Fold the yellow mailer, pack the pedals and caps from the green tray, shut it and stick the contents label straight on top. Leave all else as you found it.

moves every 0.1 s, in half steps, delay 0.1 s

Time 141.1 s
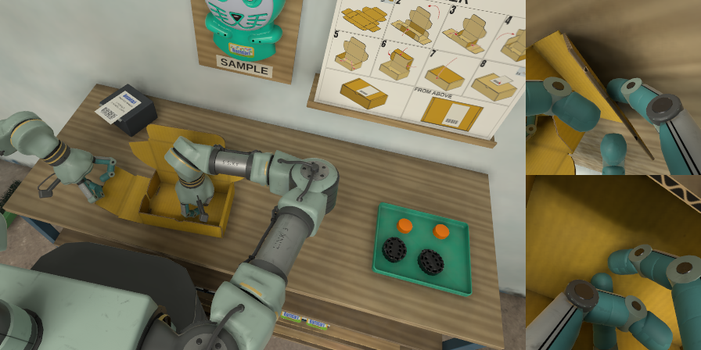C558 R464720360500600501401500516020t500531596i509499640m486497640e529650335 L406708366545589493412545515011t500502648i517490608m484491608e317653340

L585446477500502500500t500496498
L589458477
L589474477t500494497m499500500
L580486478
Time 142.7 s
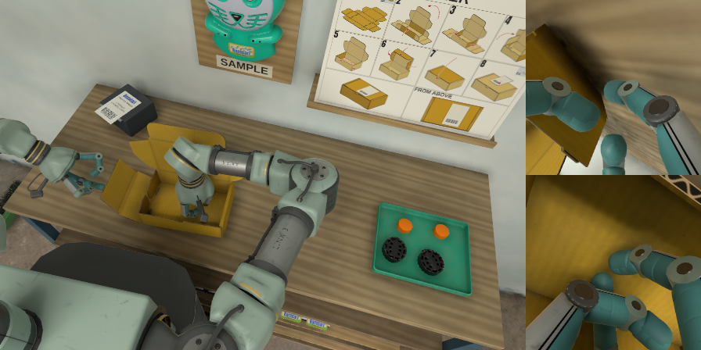C558 R464720360500600501401500516019t500531596i509500641m487497640e529650335 L398711370569571489430570512010t500500647i517490608m483491608e308658328

hold
L502498499
hold
Lt500505501i493504503m507504503
Lt500514503
Lt500514503i494504503m506503503
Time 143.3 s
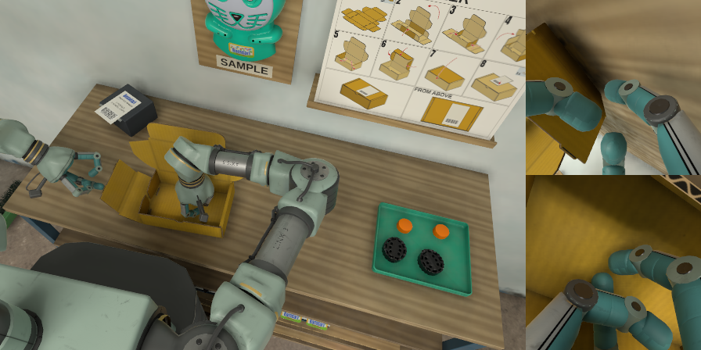C558 R464720360500600501401500516019t500531596i509500641m487497640e529650335 L398711370570571489430570512007t500505648i513493611m487493611e308658327

Lt500514502i498502505m502501505
Lt500514501i500500506m500500506
Lt500514501i501499506m500500506
Lt500512500i501499506m499499506
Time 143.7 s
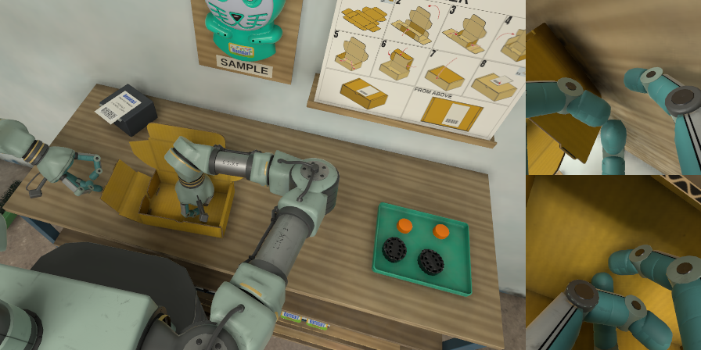C558 R464720360500600501401500516019t500531596i509500641m487497640e529650335 L398711370570571489430570512014t500521650i511494616m489494616e308658327

Lt500505499i502499506m498499506
Li502499506m498499506
Lt500497498i502499506m498499506
Lt500496498i502499506m497498506
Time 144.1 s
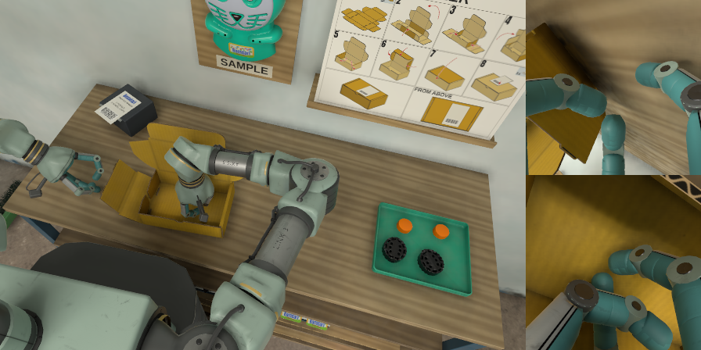C558 R464720360500600501401500516019t500531596i509500641m487497640e529650335 L398711370570571489430570512022t500529650i513493624m487493624e308658327

Lt500496498i503498506m497498506
Lt500497498i503498506m497498506
Lt500497498i503498506m497498506
Lt500497498i504498506m496498506
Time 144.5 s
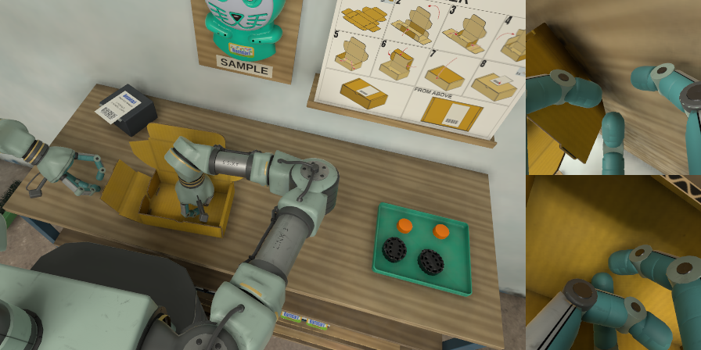C558 R464720360500600501401500516019t500531596i509500641m487497640e529650335 L398711370570571489430570512025t500523647i517490632m483490632e308658327

Lt500497498i504498505m496498505
L502498496t500497498i504498505m496498505
Lt500498498i504497505m496497505
Lt500498497i505497505m495497505
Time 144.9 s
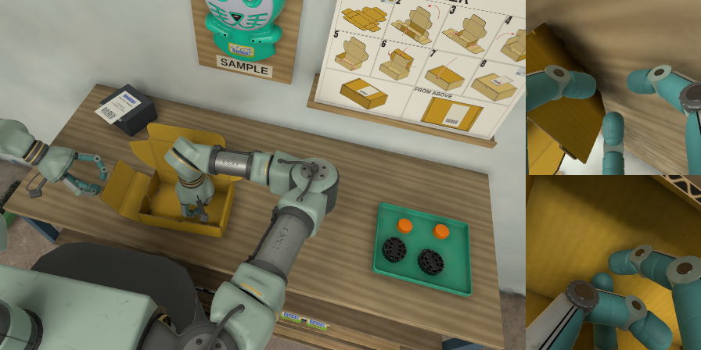C558 R464720360500600501401500516019t500531596i509500641m487497640e529650335 L398711370570571489430570512031t500520644i522487639m478487639e308658327

Lt500497497i505497505m495497505
Lt500498498i505497504m495497504
Lt500501502i505497504m495497504
Lt500496504i492505502m508505502
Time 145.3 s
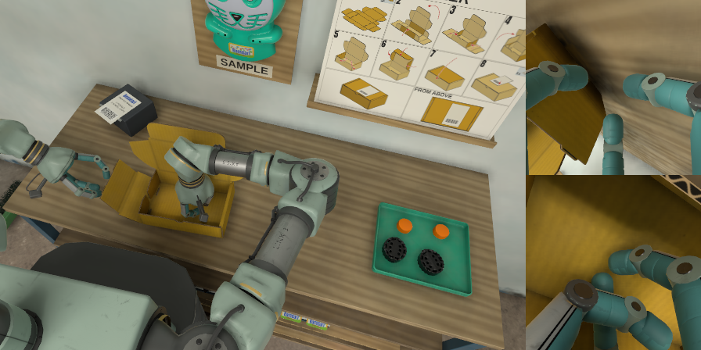C558 R464720360500600501401500516019t500531596i509500641m487497640e529650335 L398711370570571489430570512037t500517642i527484644m473484644e308658327

Lt500485499i492505502m508505502
Lt500475486
Lt500472477
Lt500475476
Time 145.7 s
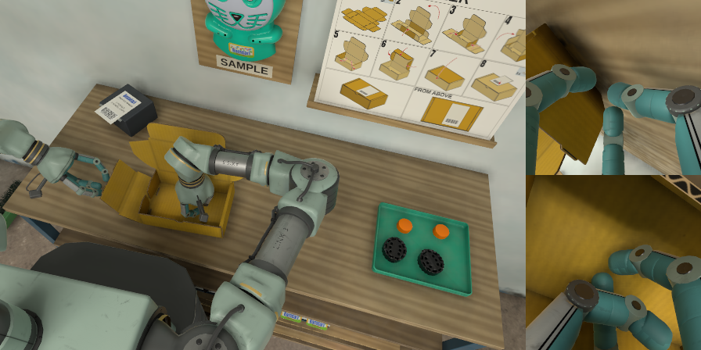C558 R464720360500600501401500516019t500531596i509500641m487497640e529650335 L398711370570571489430570512016t500499636i520488646m479488646e308658327

Lt500481480
Lt500485483
Lt500492485
hold
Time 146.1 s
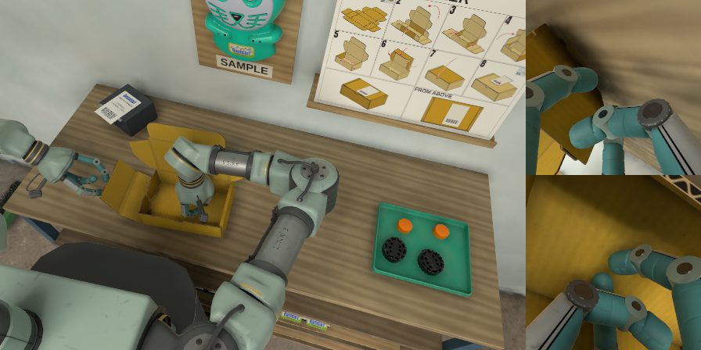C558 R464720360500600501401500516019t500531596i509500641m487497640e529650335 L398711370570571489430570512033t500473608i520489646m480489646e308658327

Lt500500495
Lt500501496
Lt500501496
hold
Lt500500498
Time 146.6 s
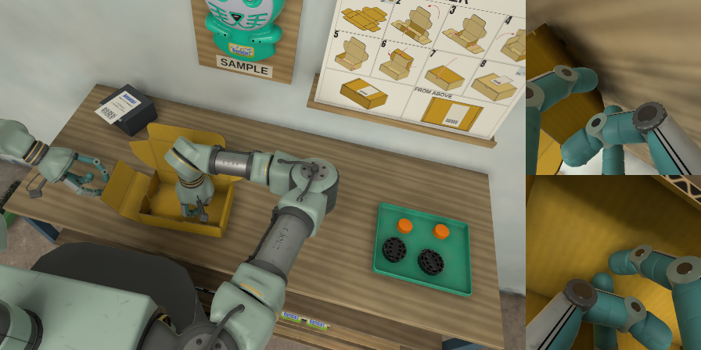C558 R464720360500600501401500516019t500531596i509500641m487497640e529650335 L398711370570571489430570512032t500473600i520489646m480489646e308658327

L506498498499502498500
L529500494497502492500
L556502488498500485500t500500501e521520518
L575498484497500481500
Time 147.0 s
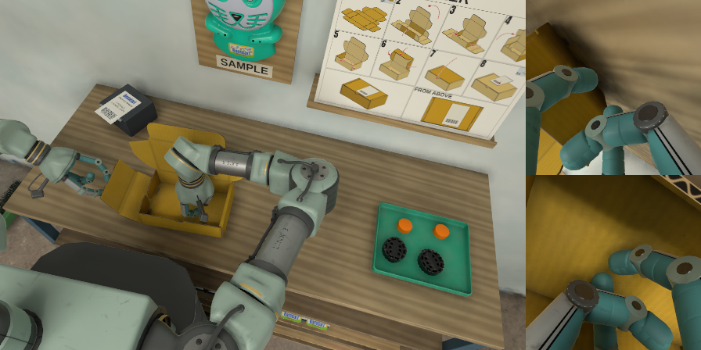C558 R464720360500600501401500516019t500531596i509500641m487497640e529650335 L400711370571569488432572512033t500473599i520489646m480489646e308659328

L579492483497500481500t500499502
L576476485495500482500
L570462487497500483500t500499502
L564456488498500485500m500499501
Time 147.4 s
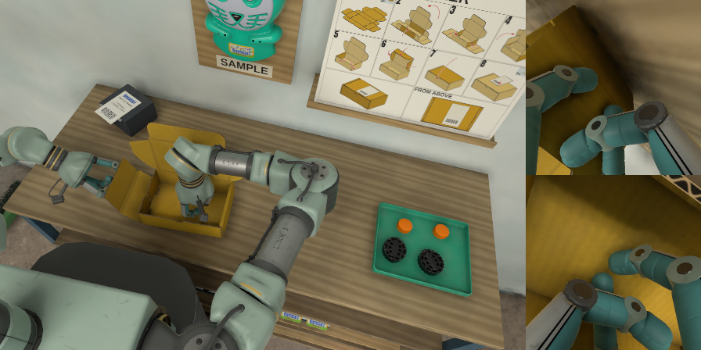C558 R464720360500600501401500516019t500531596i509500641m487497640e529650335 L414709367579560486441580510033t500472601i520489646m480489646e312663331

L559460489500500488500
L556468488i500499501m500498501
L552474489500500500500m499497501
L549480488502500515500m499496501
